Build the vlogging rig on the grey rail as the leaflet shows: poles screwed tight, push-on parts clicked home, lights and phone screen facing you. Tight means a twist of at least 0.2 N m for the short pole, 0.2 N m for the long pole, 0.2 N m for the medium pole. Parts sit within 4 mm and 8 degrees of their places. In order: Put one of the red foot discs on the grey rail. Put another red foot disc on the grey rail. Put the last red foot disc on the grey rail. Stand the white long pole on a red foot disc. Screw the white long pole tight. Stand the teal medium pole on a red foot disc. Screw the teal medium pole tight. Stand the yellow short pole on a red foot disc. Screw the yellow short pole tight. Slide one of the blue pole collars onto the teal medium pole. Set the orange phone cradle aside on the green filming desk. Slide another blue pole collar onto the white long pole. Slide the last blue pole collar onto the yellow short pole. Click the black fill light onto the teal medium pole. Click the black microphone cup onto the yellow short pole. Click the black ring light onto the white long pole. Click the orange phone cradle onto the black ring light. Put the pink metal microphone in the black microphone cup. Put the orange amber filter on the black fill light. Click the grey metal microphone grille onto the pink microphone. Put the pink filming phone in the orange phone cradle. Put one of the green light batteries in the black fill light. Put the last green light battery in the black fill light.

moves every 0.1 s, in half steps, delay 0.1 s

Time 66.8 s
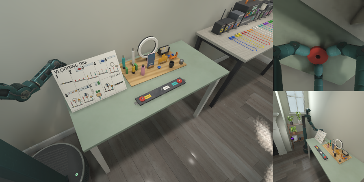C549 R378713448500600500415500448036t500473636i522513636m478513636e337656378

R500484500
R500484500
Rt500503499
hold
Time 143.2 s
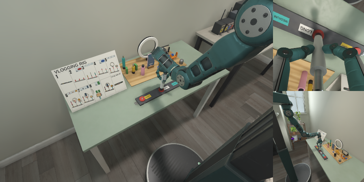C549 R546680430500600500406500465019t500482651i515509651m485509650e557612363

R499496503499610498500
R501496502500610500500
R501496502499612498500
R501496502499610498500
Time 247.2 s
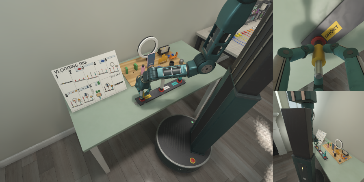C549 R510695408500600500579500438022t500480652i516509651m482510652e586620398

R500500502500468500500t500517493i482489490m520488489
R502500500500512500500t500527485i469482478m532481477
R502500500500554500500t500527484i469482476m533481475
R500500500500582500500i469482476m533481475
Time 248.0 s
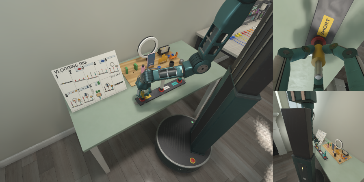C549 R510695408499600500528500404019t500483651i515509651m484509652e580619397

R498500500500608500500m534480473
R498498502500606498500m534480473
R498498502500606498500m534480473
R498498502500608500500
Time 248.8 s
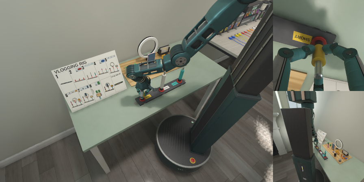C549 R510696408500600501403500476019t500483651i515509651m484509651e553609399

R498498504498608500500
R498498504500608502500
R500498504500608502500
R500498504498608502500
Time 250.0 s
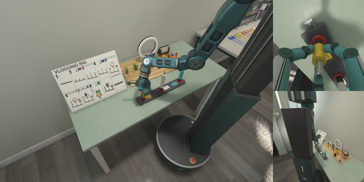C549 R510695407501600499549500587018t500483651i517510651m486508651e577618404

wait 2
Rt500521489i474484483m522487485
Rt500506497i491495496m507496496
Rt500499500i500500501m499500500
Rt500499500i501500500m499501500
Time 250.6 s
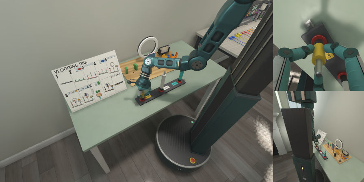C549 R510695408501600499553500585020t500481652i518510652m486508651e579619403

Rt500499500i501501500m499501500
Rt500499499i502501499m499501499
Rt500496500i504502500m495503500
Rt500495500m494504500
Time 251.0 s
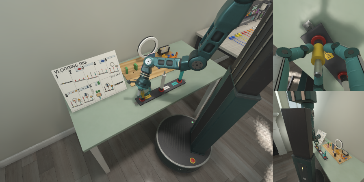C549 R510695408500600499554501584025t500479652i519511652m483510651e579619403

Rm494504501
Rm497502501
R500496500i501501500
R500478500
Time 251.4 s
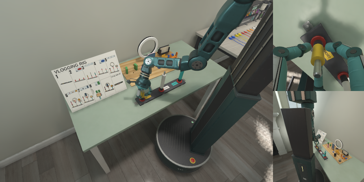C549 R510695408500600499554501584035t500474652i522513652m477513652e579619403

R500456500
R500442500
R502436500
R502444500
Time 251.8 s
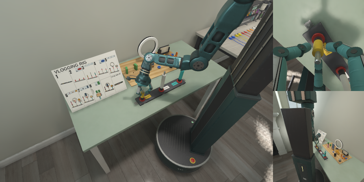C549 R510687408500600499554501584036t500474652i523513652m477513652e581619402

R500456500
R500476500
hold
hold
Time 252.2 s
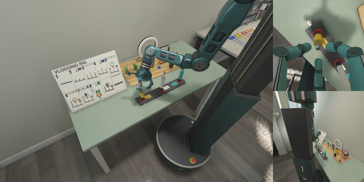C549 R510677408500600499554501584036t500474652i523513652m477513652e582619402

hold
Rt500496502i503502502m497502502
Rt500481505i516509505m484509505
Rt500465504i534520504m466519504
Rt500450499i543525499m457525499
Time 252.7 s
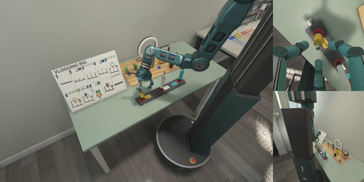C549 R510677408500600499554501584057t500462656i531518656m468518656e582619402

Rt500462496i536521495m465520495
Rt500477495i521512495
hold
hold
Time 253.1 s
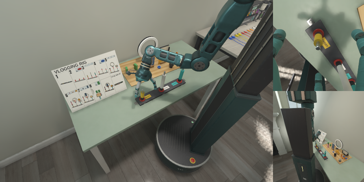C549 R510677408500600499554501584148t500418653i572541653m429541653e582619402

Rt500498500
Rt500499500
Rt500501500i499500500m501500500
R502498506502506500500t500510500i495497500m505497500
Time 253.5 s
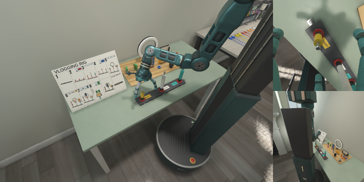C549 R510677408500600499554501584148t500415652i573542653m428542652e582619402

R505496516502512500500t500513500i490494500m510494500
R510494527500520500500t500511500i491495500m510494500
R515492537502528502500t500507500i491495500m510494500
R519490543502534504500t500505500i491495500m510494500
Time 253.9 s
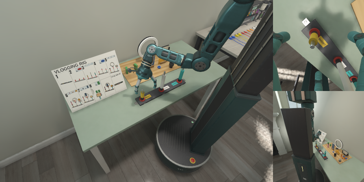C549 R511676413500600500563500577127t500429653i563536653m438536653e584619402

R519488547502536504500t500504500i491495500m510494500
R521488549504536502500t500505500i491495500m510494500
R519488549504534502500t500507500i491495500m510494500
R519490547502536502500t500508500i491495500m510494500
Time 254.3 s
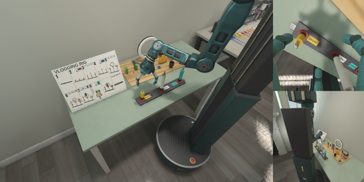C549 R516674423498600502582501558106t500435653i552530653m450529653e589620401

R519490547502536502500t500508500i491495500m510494500
R519488547504536502500t500508500i490495500m510494495
R519488549504536502500t500508500i490494496m510494490
R519488549504534502500t500508500i490494491m510494486
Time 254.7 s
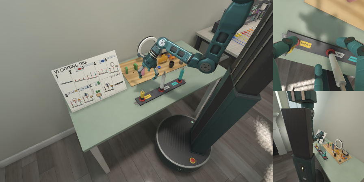C549 R520671433497600505594501533080t500445653i542524653m463521650e592620399

R519490549504534502500t500510499i490494486m510494488
R519490549504536502500t500512493i490494487m504498493
R519490549504536502500t500512489i497498493m503498497
R519488549504536502500t500512486i497498497
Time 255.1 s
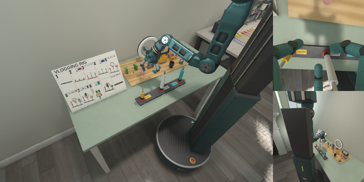C549 R524669445497600508600503507053t500459649i528516638m473516637e593620399

R519488549504536502500t500510491i501501500m501500500
R521490551504536502500t500508499i493496496m507496497
R522492553504536500500t500496504i499499499m501499500
R522492555504536500500t500498499i498499500
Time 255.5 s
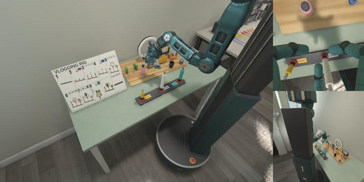C549 R529666457499599511597504476040t500470641i524514635m477513635e593620400

R524494559504536502500t500501495
R524494562502536502500t500503496m500500501
R526494564502536502500t500507496i490494495m509495495
R531498572502534504500t500500499i500500499m499500500
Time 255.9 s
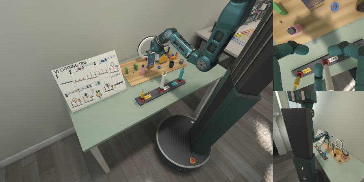C549 R534665469500599513588506453041t500470637i525514636m476514636e591620402

R535502578500534506500t500501500i502501501
R542506583497532508500t500499501
R548514585495530510500t500500501
R547528569493524509500
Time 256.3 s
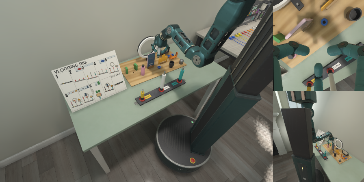C549 R543666487498599511573509432040t500472636i524514636m475514636e588619409

R541540545492516507500
R528544522496508504500
R513540507498502502500
R502528500
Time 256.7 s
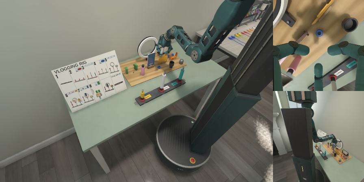C549 R550675495494600506565509424041t500471637i525514637m475514636e588618416

hold
R500502500
hold
hold
R500512500
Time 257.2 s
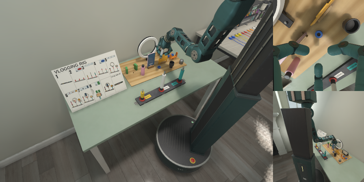C549 R550677495494600506565509424041t500471637i525514637m475514636e588618416

R498532500
R498546502
R496552504
R496552504500498500500
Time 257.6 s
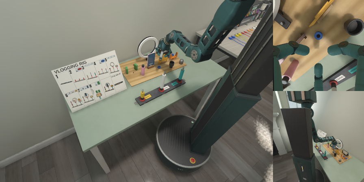C549 R550683495494600506565508425041t500471637i525514637m475514636e587618417

R498552504
R498552504
R496552504500498502500
R496554502
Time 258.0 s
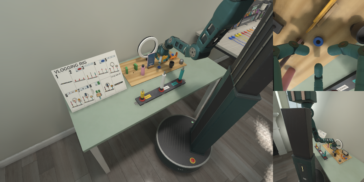C549 R550695497494600506566508425041t500471637i525514637m475514636e586616422

R498552502
R498546502
R498534502
R498524500
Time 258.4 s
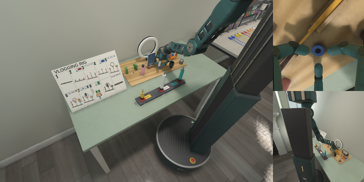C549 R549706497493600505566508426041t500471637i525514637m475514636e583613429

R498516500
R500510500
hold
hold
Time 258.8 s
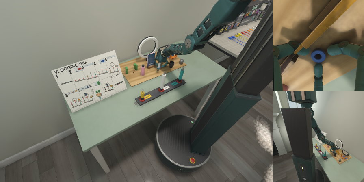C549 R549710497493600505566508426041t500471637i525514637m475514636e581611434

Rt500502500i499500500
Rt500506500i496497500m504498500
hold
Rt500504500i496497500m504498500
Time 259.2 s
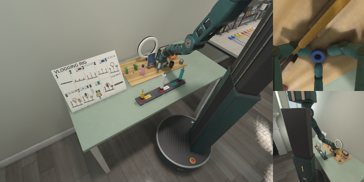C549 R549710497493600506566509426038t500474637i524514637m476514636e581611434

Rt500503500i495497500m504498500
Rm504498500
Rt500503500i495497500m504498500
Rt500501500i499500500m500500501
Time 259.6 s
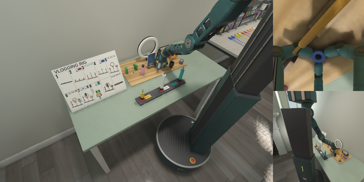C549 R549710497493600506566509426027t500478637i518511637m480511636e581611434

Rt500500499i497498498m502499499
Rt500502498i495497497m504497497
hold
R500496500
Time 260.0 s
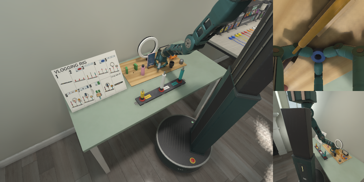C549 R549710497493600505566509426025t500479636i517510637m481511636e581611434

R500490500i497498498m503498499
R500484500
R502484498
R502488498
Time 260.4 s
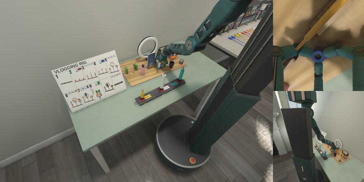C549 R549708497493600505566509426025t500479636i517510637m481511636e582612432

hold
hold
R500496502500498500500
R502478498t500504498i494496496m506496496
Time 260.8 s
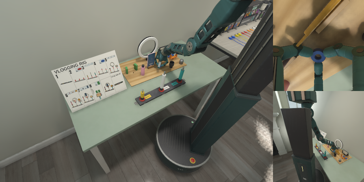C549 R549707497493600505567508426025t500479636i517510637m481511636e583613430

R509456491500496498500t500506497i492495495m509494495
R525434484502492494500
R541420479501490492500t500506497i491494494m509494495
R550418465499484492500t500507496i489493492m510494493
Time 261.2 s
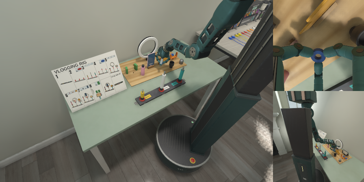C549 R553696495496600506570507429024t500480636i517510637m482510636e586616422

R553422452500474494500i488493492m511493493
R552434444498466496500t500508495i487492491m512493492
R550446438496462500500i488492491
R546456437496462502500
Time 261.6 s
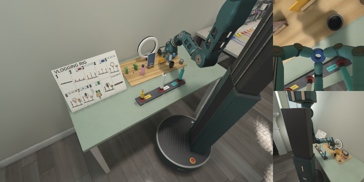C549 R564680484498600505583504445024t500480636i517510637m482510636e592619408

R544460437496462502500
R542462435496460504500
R542466435496460504500
R544468435496460504500
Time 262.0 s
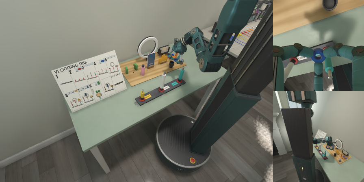C549 R574671470494600502595506470024t500480636i517510637m482510636e594620398

R542472437496462504500
R536482443496466504500
R531494454496472502500
R518512473496484500500
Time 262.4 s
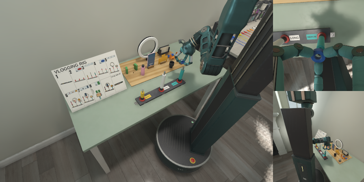C549 R583666456492600499600508496024t500480636i517510637m482510636e593620392

R505526490498494500500
R500520498
R500508500
hold
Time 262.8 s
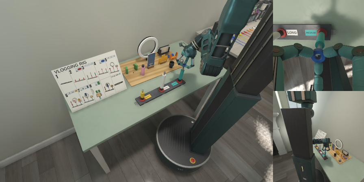C549 R584669454492600497600508501024t500480636i517510637m482510636e593620391

hold
R500506500500500502500
R500514500500500504500
R500514500500500504500
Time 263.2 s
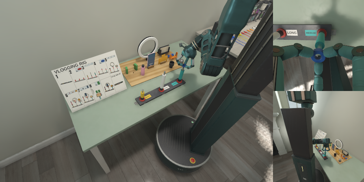C549 R584670454491600498600509501024t500480636i517510637m482510636e593620391

R500512500
R500508500
R500508498
R500506498
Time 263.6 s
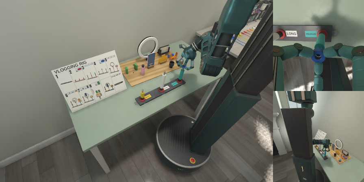C549 R584673454489599498599511501024t500480636i517510637m482510636e592620391

R500506500
hold
hold
hold
R500512500
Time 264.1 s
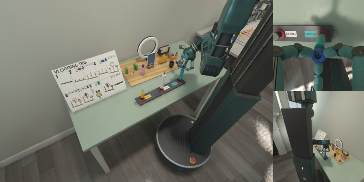C549 R584674454489599498599511501024t500480636i517510637m482510636e592620391

R500524500t500507496i488492490m512492491
R500526500i488492490
R500522500i488492490
R500512500i488491491m512492492
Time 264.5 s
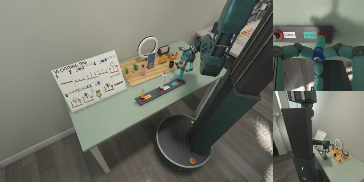C549 R584678454489599497599511501024t500480636i517510636m482510636e592620391

hold
hold
hold
Rt500505497i490493493m509494494
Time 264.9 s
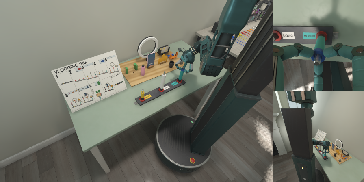C549 R584679454489599498599511501024t500480636i517510636m482510636e592620391

Rt500502499i497498498m503498498
Rt500499500i501500500m499500500
Rt500498500i501501500
Rt500498500i502501500m498501500
Rt500497500i502501500m498501500
